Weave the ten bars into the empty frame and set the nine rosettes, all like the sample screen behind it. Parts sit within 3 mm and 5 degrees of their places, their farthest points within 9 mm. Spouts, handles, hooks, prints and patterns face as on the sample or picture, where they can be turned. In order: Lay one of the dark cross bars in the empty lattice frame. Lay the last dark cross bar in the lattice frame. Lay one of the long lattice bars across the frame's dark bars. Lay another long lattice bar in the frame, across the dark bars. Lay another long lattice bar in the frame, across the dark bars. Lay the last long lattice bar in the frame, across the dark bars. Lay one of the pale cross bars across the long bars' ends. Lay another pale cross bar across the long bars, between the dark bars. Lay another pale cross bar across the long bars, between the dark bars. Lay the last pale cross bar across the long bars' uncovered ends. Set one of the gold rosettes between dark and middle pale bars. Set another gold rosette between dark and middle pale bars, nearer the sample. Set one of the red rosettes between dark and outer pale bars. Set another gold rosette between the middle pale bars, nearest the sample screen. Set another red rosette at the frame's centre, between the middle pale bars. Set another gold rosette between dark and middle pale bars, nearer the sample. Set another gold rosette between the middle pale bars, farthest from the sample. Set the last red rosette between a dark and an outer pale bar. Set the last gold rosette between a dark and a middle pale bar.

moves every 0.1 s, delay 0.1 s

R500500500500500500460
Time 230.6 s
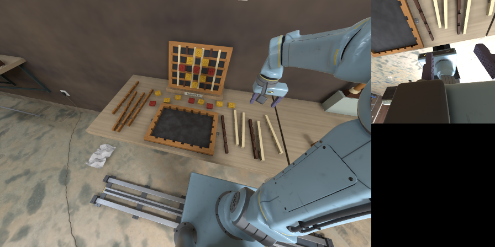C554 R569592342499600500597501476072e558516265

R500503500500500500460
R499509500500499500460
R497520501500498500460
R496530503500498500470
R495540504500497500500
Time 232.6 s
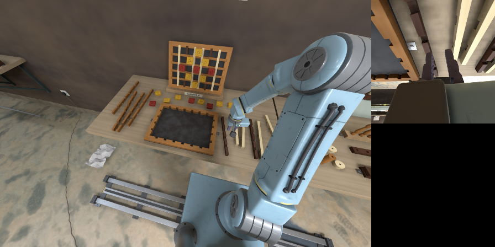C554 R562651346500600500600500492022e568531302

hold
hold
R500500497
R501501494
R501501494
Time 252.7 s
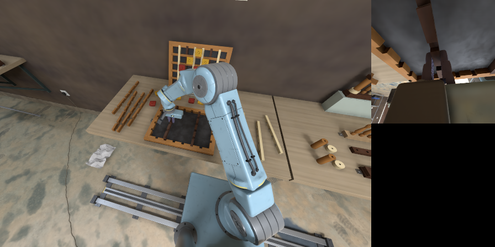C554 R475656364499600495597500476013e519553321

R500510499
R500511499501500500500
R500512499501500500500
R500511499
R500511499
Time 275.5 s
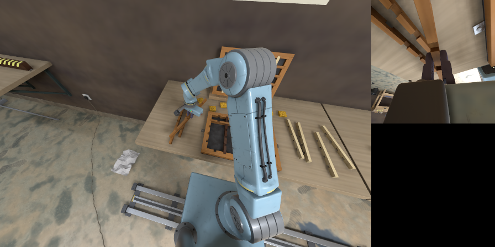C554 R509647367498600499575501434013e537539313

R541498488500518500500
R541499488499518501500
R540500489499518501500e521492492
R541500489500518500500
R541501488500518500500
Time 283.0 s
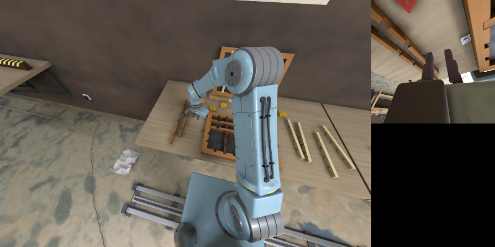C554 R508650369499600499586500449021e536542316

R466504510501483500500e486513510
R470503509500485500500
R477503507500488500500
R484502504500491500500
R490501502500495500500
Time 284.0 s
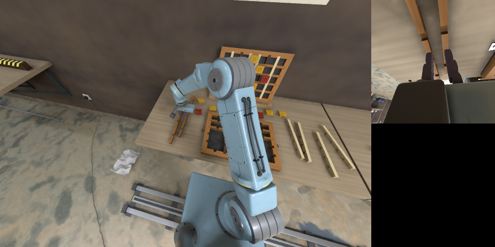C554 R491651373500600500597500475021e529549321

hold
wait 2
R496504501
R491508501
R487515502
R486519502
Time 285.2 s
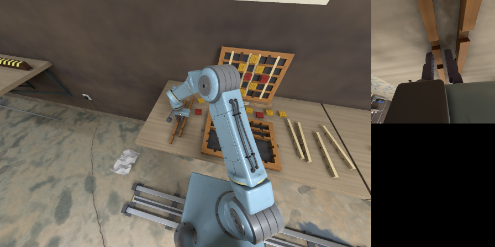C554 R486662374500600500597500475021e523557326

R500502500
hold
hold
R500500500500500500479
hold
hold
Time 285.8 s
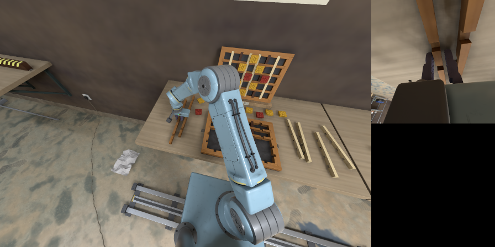C554 R486663374500600500597500475018e523557326

hold
hold
hold
R500497500
R500492500
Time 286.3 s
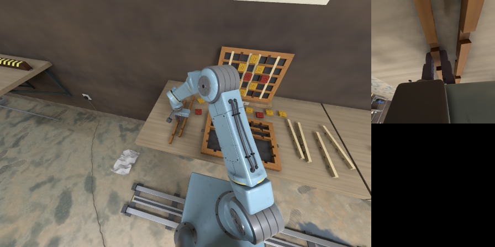C554 R486663374500600500597500475013e523557326

R501483499
R502473499500501500500
R508472497500504500500
R515478494500508501500
R524486490499512501500
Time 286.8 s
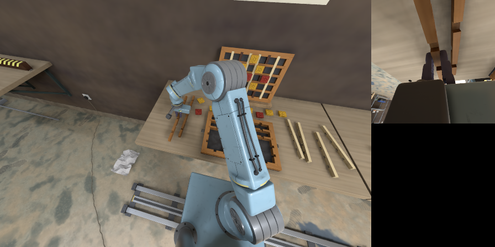C554 R488651373500600500596500471013e527549320

R531492487499515500500
R534495485500517500500
R535496484500518500500
R535496484499517501500
R536496484499518501500
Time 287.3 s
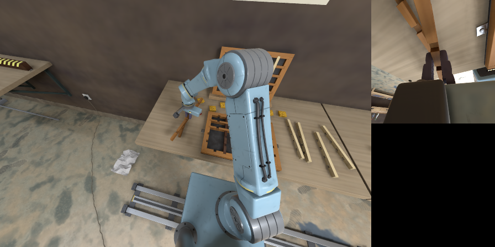C554 R505648366499600500582501443013e535539313

R536497485500518500500
R535498485500517500500e517488488
R535498485499517500500
R536498484499518501500
R535499484500517501500
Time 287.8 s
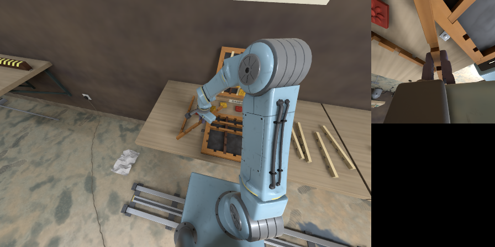C554 R523646358498600500561501421013e543534307

R536500485500517500500
R536501485499518500500
R535502484499518500500
R535502484500518500500
R536502484500518500500
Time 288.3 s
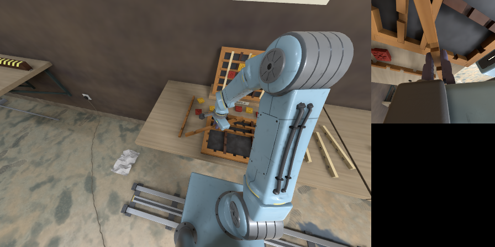C554 R543647350497600500532501405013e550530301

R535503485500517501500
R536503485500517501500
R535504485499517500500
R534504485499517500500
R531504486500516500500
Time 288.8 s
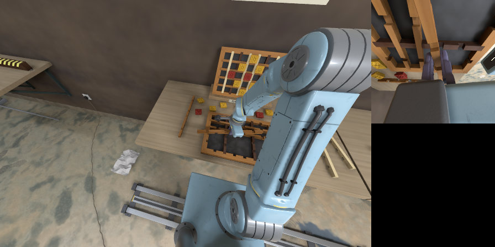C554 R564649340496600501495500400013e560528298

R526503488500513500500
R519504492499509500500
R512507495499506500500
R506508498500503500500
R502506499
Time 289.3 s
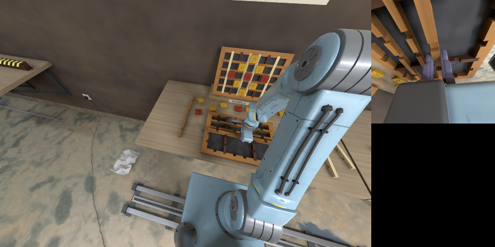C554 R575651336496600501477500403013e564528298

R500503500
hold
hold
R500500500
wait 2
R501503500
R501505499499500501500
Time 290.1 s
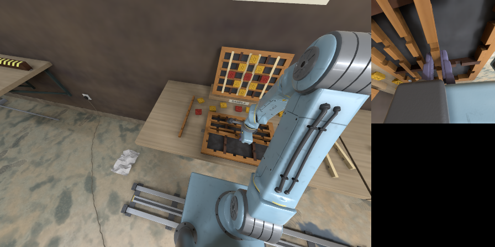C554 R576653336496600501476500403013e565530300

R501506499
R501505500
R501503500
R502502500
R502504499500500500500
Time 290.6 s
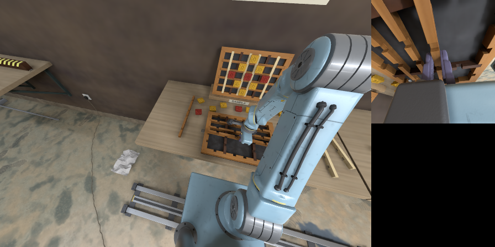C554 R576655335496600500476499403013e567531301

R501508500500500499500
R500510500500500499500
R499510500500500499500
R499510500
R499510500500500500500
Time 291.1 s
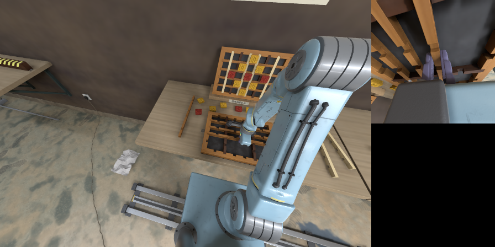C554 R577659335498600500476499403013e566534306

R500510500
R499509500
hold
hold
R499504500
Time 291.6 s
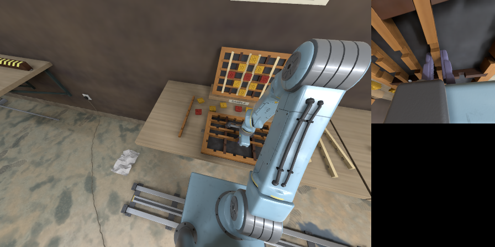C554 R577662336498600500476499403013e566535307

R499501500
hold
R499500500
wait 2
R499500500500500499510
R499500500500500499508
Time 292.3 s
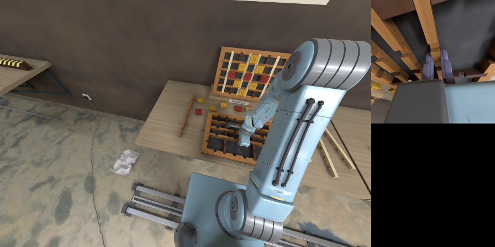C554 R577661335499600500476500403013e566534307

hold
hold
R500500500
R500500502
R501496502
R501491501
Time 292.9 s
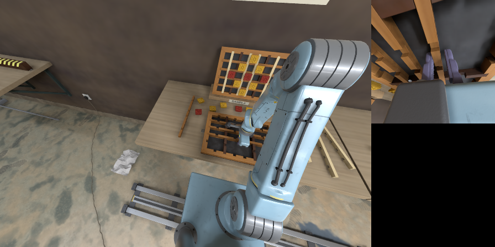C554 R577661336499600500476500403021e565534307

R499484501500499500500
R497477503500498500500e495487481
R493477505500495500500
R487485509500492500500
R479493515500488500500
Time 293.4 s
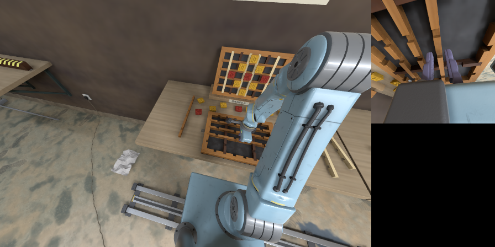C554 R575652337499600500480500402021e563529300

R474496518500484500500
R472496520500482500500
R471497520500482500500
R470497520500482500500
R471497520500482500500
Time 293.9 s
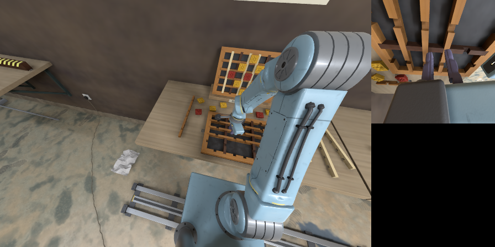C554 R560649348499600499513500401021e555530302

R471497521500482500500
R471498520500482500500
R470499520500481500500
R471500520500482500500
R471501520500482500500
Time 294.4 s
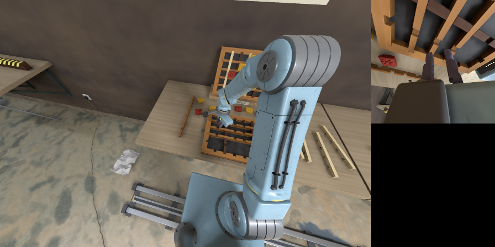C554 R543648359500600499546499411021e549534308

R471501521501482500500
R470501521501482501500
R471502520500482500500
R471504520500481500500
R470504520500481500500
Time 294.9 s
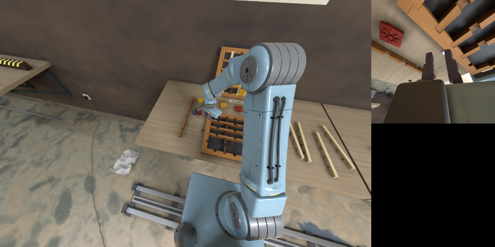C554 R529648369500600499571500430021e545539314

R471504520500482500500
R471504520501482500500
R473504519501483500500
R477503516500486500500
R481502513500489500500
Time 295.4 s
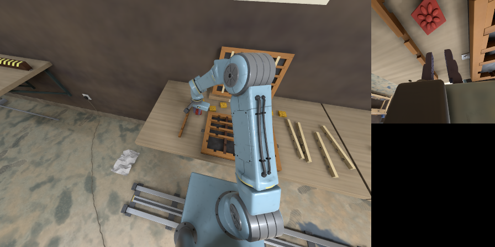C554 R513651379500600499591500459021e539547322

R487502509500492500500
R492501505500495500500
R496501503501497501500
R498500502
R499500501500500500500
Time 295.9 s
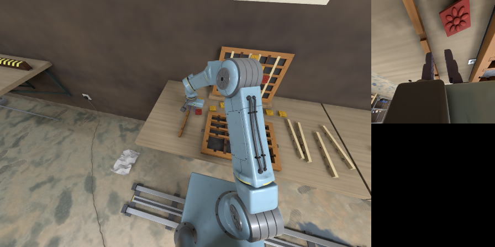C554 R506651384500600500596500472021e536552325

hold
hold
hold
hold
R496503500
R491508501
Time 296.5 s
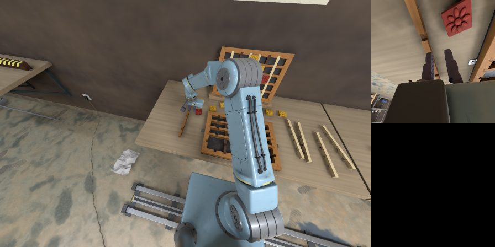C554 R506651384500600500596500472021e536552326

R486515502
R485519503
R490519502e495514509
R497516501
R500510500
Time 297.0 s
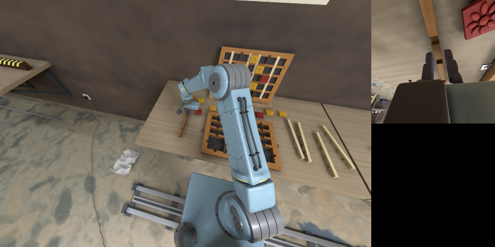C554 R500660385500600499596500472021e532559330

R499505500
R500503500
R501502500
hold
hold
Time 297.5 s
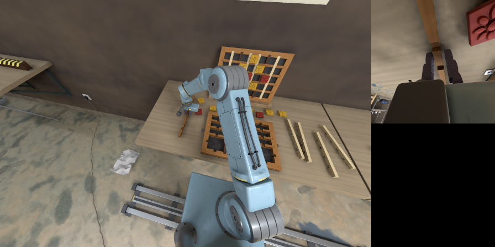C554 R500663385500600500596500472021e532560330

R500500500500500500479
hold
hold
hold
hold
